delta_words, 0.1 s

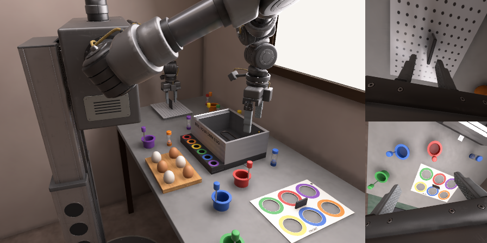R 217 366 763, 0 100 0, 49 0 87, 110. L -79 584 1520, 0 100 -1, 91 1 42, 40. Base. Camera 1459, -1 43 90, 100 2 0

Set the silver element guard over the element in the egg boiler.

R near 1 L left 4 down 14 away 17 tipaway 0 B500500500
